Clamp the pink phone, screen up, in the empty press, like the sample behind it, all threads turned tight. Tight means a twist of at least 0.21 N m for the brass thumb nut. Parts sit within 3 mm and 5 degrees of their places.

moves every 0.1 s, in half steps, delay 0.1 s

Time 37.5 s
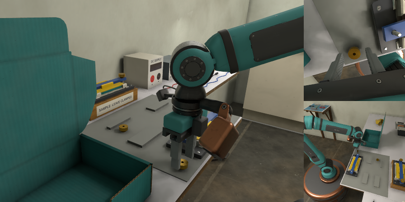C521 R519587374500600500564500577049

R502514499
hold
hold
R502498499500500500466
hold
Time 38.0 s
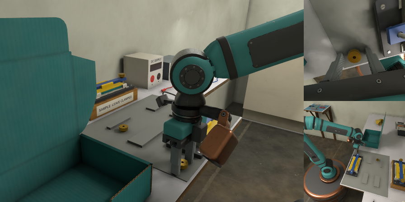C521 R519589374500600500563500577041

hold
hold
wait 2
R503478501
R503458501
R503432503
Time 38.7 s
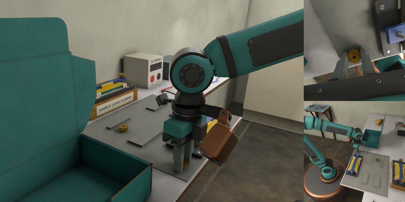C521 R519586374500600500563500577027

R502420508500498500500
R508422531500496500500
R514436558500492500500
R521460581500490500500
R524484589500488500500
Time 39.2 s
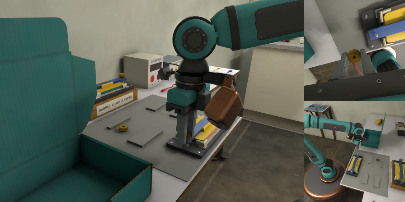C521 R521572383500600499560501580027

R519506574502490499500
R514520550
R508518525
R503510510
hold
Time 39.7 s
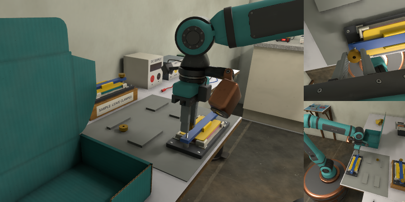C521 R524574393500600500556500583027

hold
hold
R502502499
R503504501
R503506501
R502508499
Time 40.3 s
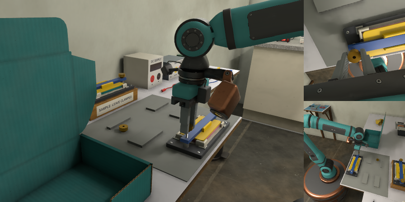C521 R524575394500600500556500583027

R502510499
R502512499
R502514499
R502514499
R502510499
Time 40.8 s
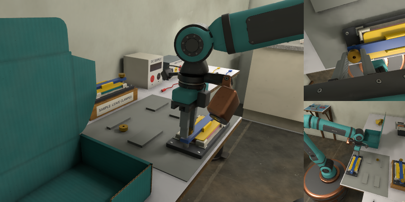C521 R524579393501600500556500583027

hold
hold
R502502499501544502500
R502502499501590502500
R502502499501624502500
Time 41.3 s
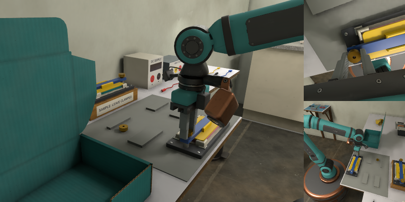C521 R524579393500600500574500567027

R502502499500630500500
R502502499500632500500
R503502501500632500500
R503502501501632502500
R503502501501632502500
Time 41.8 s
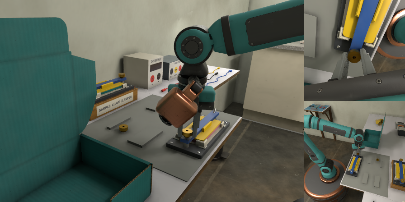C521 R524579393500600500596500472027

R503502501500632500500
R503500501500632500500
R504500501500632500500
R504500499500632500500
R504500499500632500500
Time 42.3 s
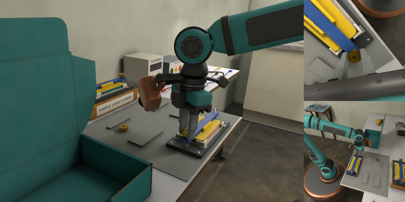C521 R524579393500600500525500403027

R504500499500630500500
R504500499500630500500
R504500499500632500500
R504500499500632500500
R504500499499632498500
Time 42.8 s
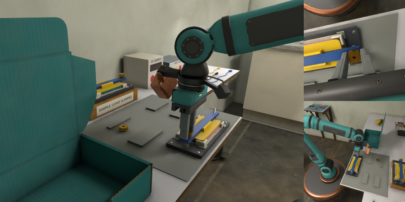C521 R524579394499600500430500428027

R504500499499632498500
R504500499499632498500
R504500499500630500500
R504500499500630500500
R503500497499630498500
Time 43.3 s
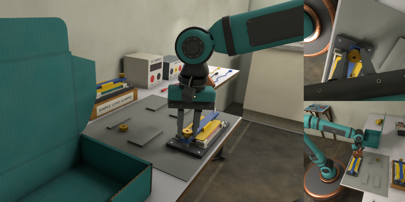C521 R524579394499600500403499523027

R501500497497632499500
R501500497498630501500
R501500497498630501500
R502500499498630501500
R502500499498624501500
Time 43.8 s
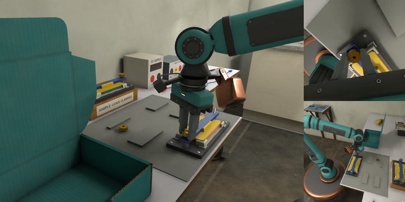C521 R524579394500600500469500595027

R502500499498586501500
hold
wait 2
R502500499500500500500
hold
hold
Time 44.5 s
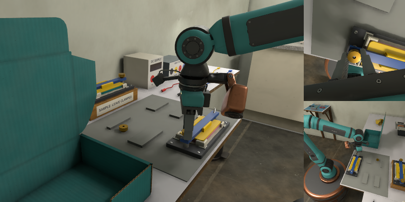C521 R524579394500600500507500600027

R502500499500500500510
hold
hold
hold
R502498499500492500500
R502498499500454500500
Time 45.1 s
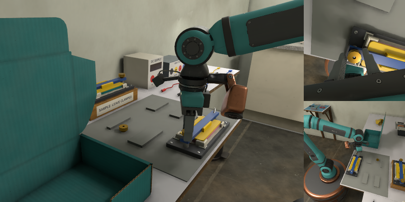C521 R524579393500600500507500600037

R502498499500410500500
R502498499500380500500
R502498499500370500500
R502498499500370500500
R502498499500370500500
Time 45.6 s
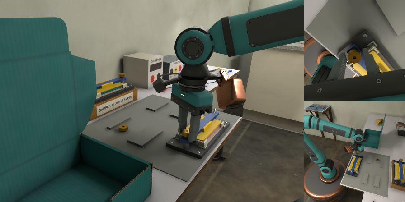C521 R524579393500600500436500577037

R502498499500370500500
R502498499501368502500
R502498499501368502500
R502498499501370502500
R502498499500370500500
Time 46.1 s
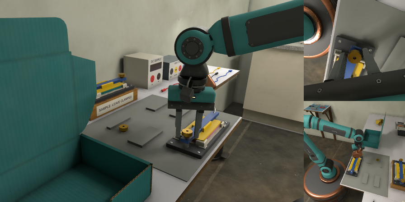C521 R524579393500600500401500485037

R502498499500370500500
R502498499501370502500
R502498499501370502500
R502498499501370502500
R502498499500370500500
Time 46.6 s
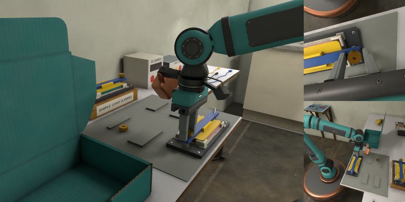C521 R524579393500600500461500408037

R502498499500370500500
R502498499500370500500
R503498501500368500500
R503498501498368501500
R502498499498370501500
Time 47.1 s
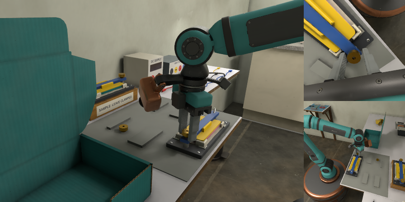C521 R524579393500600501559500419037

R502498499500370500500
R502498499500370500500
R502498499500370500500
R500498500500370500500
R500498500500370500500
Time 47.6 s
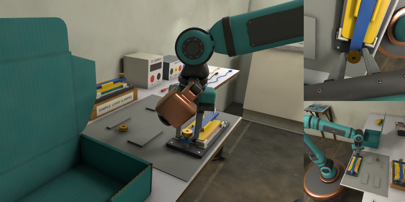C521 R524579393500600500600500509037

R502498499500370500500
R502498499500376500500
R502498499500414500500
hold
hold
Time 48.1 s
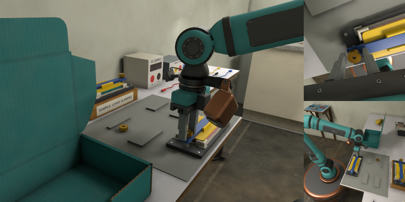C521 R524579393499600500557501582037

R502498499500500500478
hold
hold
hold
R502498499500508500500
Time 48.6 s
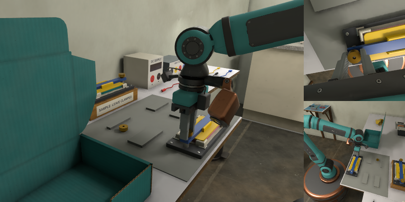C521 R524579393500600500556500583027

R502498499500546500500
R502498499500588500500
R502498499500618500500
R502498499500628500500
R502498499500630500500
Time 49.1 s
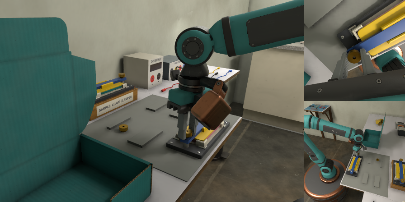C521 R524579393500600500591500542027

R502498499500632500500
R502498499500632500500
R502498499500630500500
R502498499500630500500
R502498499500630500500
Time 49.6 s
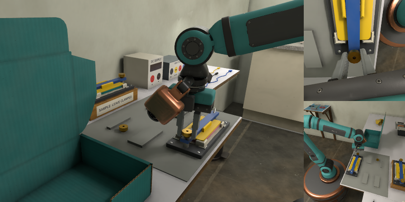C521 R524579393500600500583500444027

R502498499500632500500
R504498499498630501500
R504498499498630501500
R504496499500630500500
R504496499499632498500
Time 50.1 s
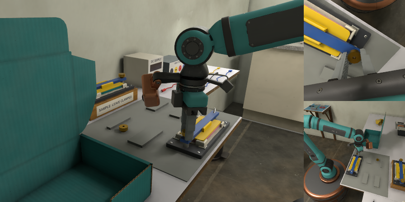C521 R524579394499600500495500400027

R504496499499632498500
R504496499500630500500
R504496499500630500500
R502496499500630500500
R502496499499630498500
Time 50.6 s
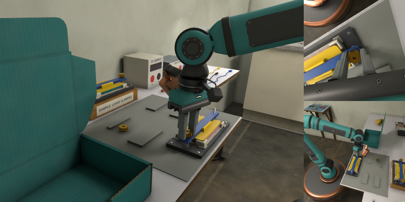C521 R524579394500600500412500453027

R502496499500630500500
R502496499500630500500
R502496499498632501500
R502496499498632501500
R502496499498630501500
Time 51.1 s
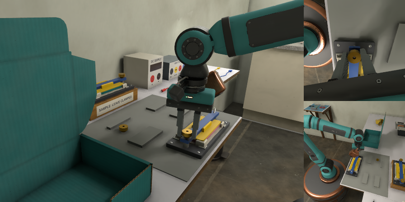C521 R524579394500600500414500551027

R502496499500630500500
R502496499500630500500
R502496499498624501500
R502496499498586501500
hold
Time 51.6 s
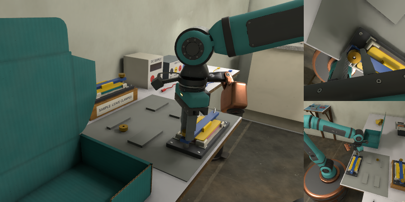C521 R524579394500600500497500600027

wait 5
R502494499
hold
hold
R502494499500500500510
hold
hold
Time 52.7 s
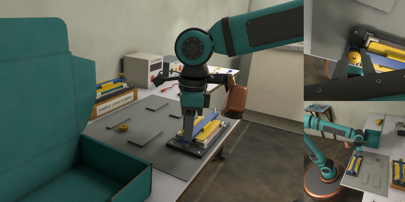C521 R524579394500600500506500600037

hold
R502500499500476500500
R502498499500432500500
R502498499500394500500
R502498499500374500500
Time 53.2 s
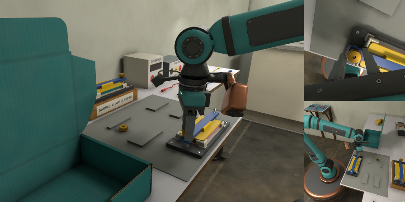C521 R524579393500600500482500598037

R502498499500370500500
R502498499500368500500
R502498499500370500500
R502498499501370502500
R502498499501370502500
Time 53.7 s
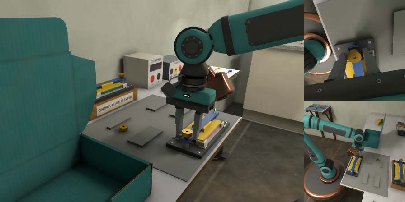C521 R524579393500600500407501536037

R502498499501370502500
R502498499500370500500
R502498499500370500500
R502498499501368502500
R502498499501368502500
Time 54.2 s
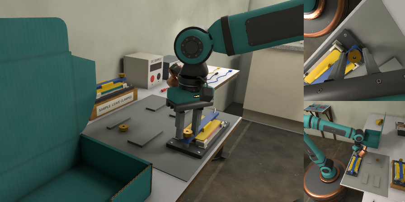C521 R524579393501600500421500439037

R502498499501370502500
R503498501500370500500
R503498501500370500500
R502498499500370500500
R502498499498370501500
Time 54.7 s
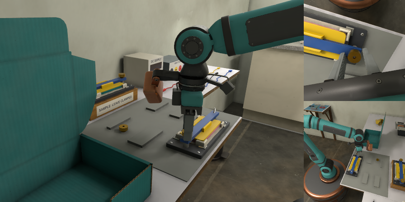C521 R524579394500600500512500401037

R502498499498370501500
R502498499498370501500
R502498499500370500500
R502498499500368500500
R502498499500368500500
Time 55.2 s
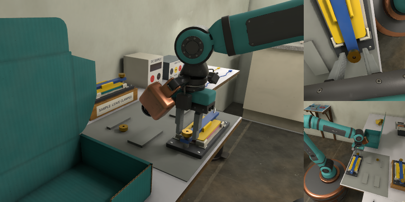C521 R524579393500600500591500459037

R502498499500370500500
R502498499500370500500
R502498499500370500500
R502498499500370500500
R502500499500394500500
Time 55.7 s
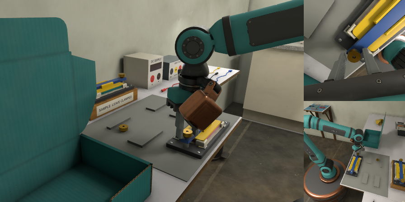C521 R524579393500600500582500557037

R502500499500438500500
hold
hold
R503498501500500500478
hold
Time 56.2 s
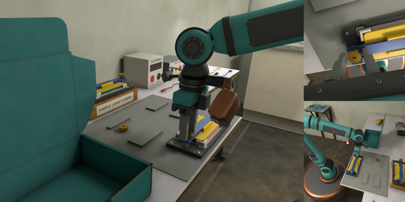C521 R524579393500600500556500583036

hold
hold
R502498499500524500500
R502498499500568500500
R502498499500608500500
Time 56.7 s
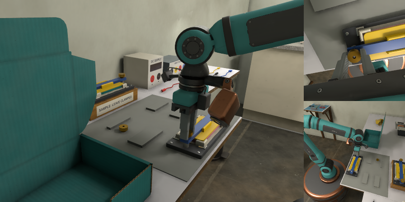C521 R524579393500600500562500578027

R503498501500626500500
R503496501500630500500
R503496501500630500500
R503496501500630500500
R503496501500630500500
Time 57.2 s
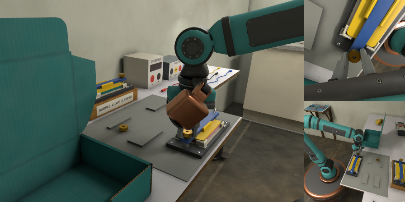C521 R524579393500600500600500492027

R503496501500632500500
R504496501500632500500
R504496501500632500500
R504496501500630500500
R504496501500630500500
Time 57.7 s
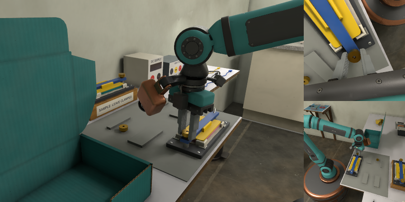C521 R524579393500600500544500410027

R504496501500630500500
R504496501500630500500
R504496499500630500500
R504496499500630500500
R504496499500632500500
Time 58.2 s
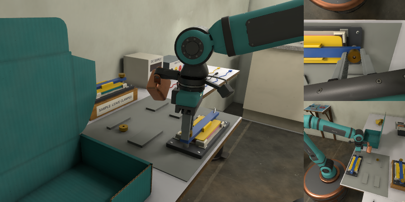C521 R524579394500600500447500415027

R504496499500632500500
R504496499500630500500
R504496499498630501500
R504496499498630501500
R504496499498632501500
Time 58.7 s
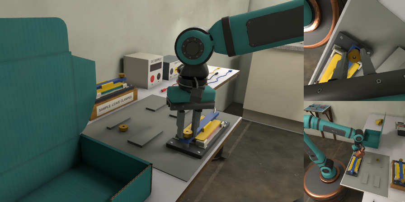C521 R524579394500600500400500502027

R504496499499630498500
R504496499499630498500
R502496499500630500500
R502496499498632501500
R502496499498632501500
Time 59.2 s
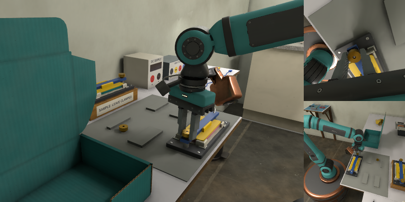C521 R524579394500600501450499587027

R502496499498606501500
R502496499498562501500
hold
hold
hold
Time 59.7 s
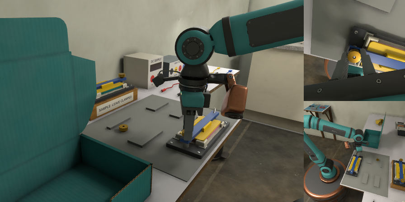C521 R524579394500600500506500600027

R502496499500500500510
hold
R502496499
hold
R502498499500492500500
R502498499500454500500
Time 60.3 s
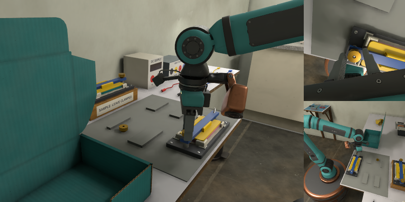C521 R524579394500600500506500600037

R502498499500410500500
R502498499500380500500
R502498499500372500500
R502498499500370500500
R502498499500370500500
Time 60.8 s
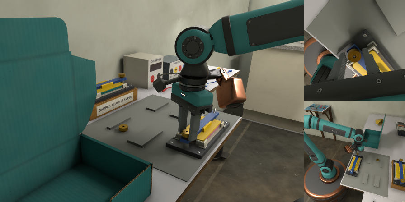C521 R524579394500600500437500577037

R502498499500370500500
R502498499501370502500
R502498499501368502500
R502498499501368502500
R502498499501370502500
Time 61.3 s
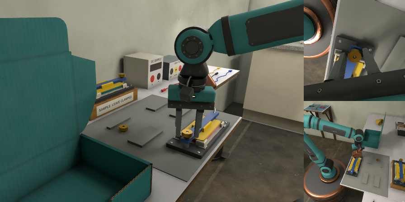C521 R524579393500600500401500485037

R502498499500370500500
R502498499500370500500
R502498499500370500500
R502498499501370502500
R502498499501370502500
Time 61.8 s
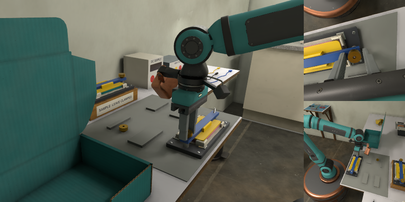C521 R524579393501600500461500408037

R502498499501370502500
R503498501500370500500
R503498501498370501500
R502498499498368501500
R502498499500368500500
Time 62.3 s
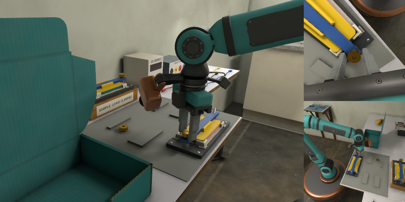C521 R524579394500600500559500419037

R502498499500370500500
R502498499500370500500
R502498499500370500500
R502498499500370500500
R502498499500370500500
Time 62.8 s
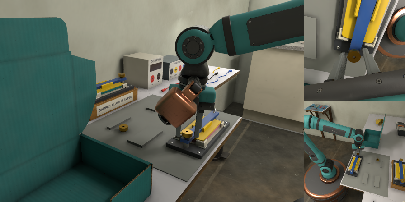C521 R524579393500600500600500509037

R500498500500370500500
R500498500500376500500
R502498499500414500500
hold
hold
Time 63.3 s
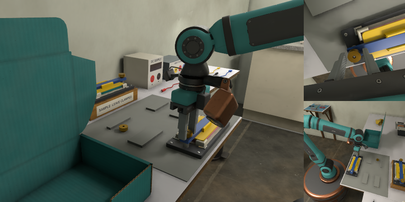C521 R524579393499600500557501582037

R502500499502500499478
hold
hold
R502498499500500500500
R502498499500508500500
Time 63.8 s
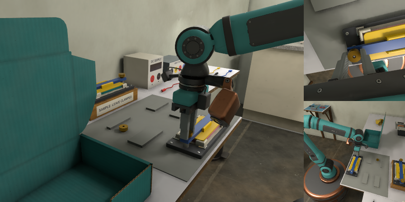C521 R524579393500600500556500583027

R502498499500546500500
R503498501500590500500
R503498501500620500500
R503498501500628500500
R503498501500630500500
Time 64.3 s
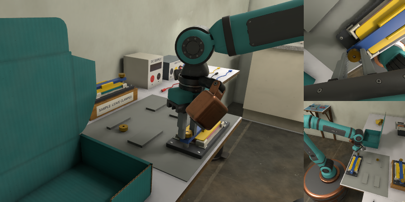C521 R524579393500600500595500532027

R503498501500630500500
R503498501500630500500
R503498501500630500500
R504498501500632500500
R504498501500632500500
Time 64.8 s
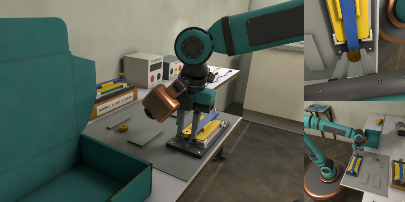C521 R524579393500600500577500436027

R504498501500632500500
R504498501500630500500
R504498501500630500500
R504498501500630500500
R504498501500632500500
